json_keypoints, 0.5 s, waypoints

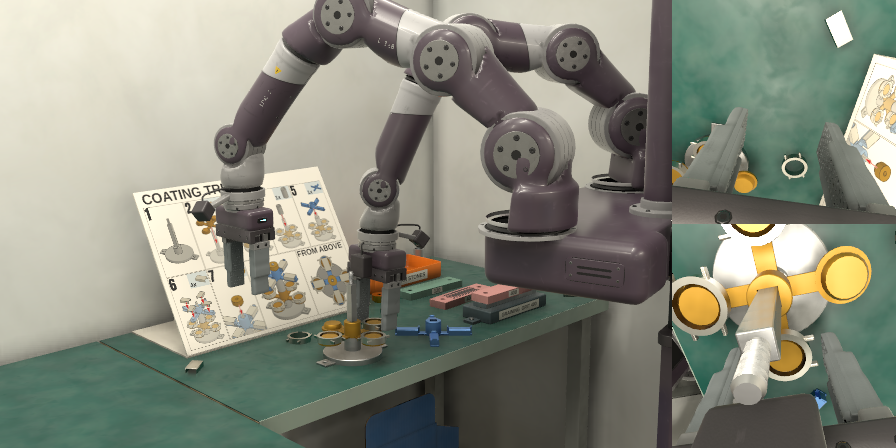R 387 83 53, 2 5 -100, 98 -21 1, 58. L 509 262 141, 0 0 -100, 98 -21 0, 56. Base. Camera -443 1281 519, 59 -78 -20, -80 -60 -3
{"right": {"points": [384.0, 76.8, 173.2, 348.4, 91.4, 53.0, 424.7, 74.9, 53.8]}, "left": {"points": [510.0, 262.2, 261.1, 546.7, 253.7, 140.9, 472.2, 269.9, 141.2]}, "base": [0.0, 0.0, 0.000]}

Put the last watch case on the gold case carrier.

{"right": {"points": [384.0, 76.9, 181.0, 349.3, 91.2, 60.8, 423.7, 75.1, 61.5]}, "left": {"points": [511.1, 255.9, 256.9, 547.0, 248.0, 136.7, 473.7, 262.6, 137.1]}, "base": [0.0, -0.1, 0.000]}
